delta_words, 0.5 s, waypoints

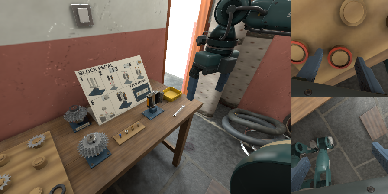R 187 205 332, 0 100 0, 91 0 41, 110. L -446 474 8, -1 100 1, 100 1 -7, 57. Base. Camera 509, 0 56 83, 100 0 0

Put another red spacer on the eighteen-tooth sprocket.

L right 0 tipaway 0 close 26 B500500500
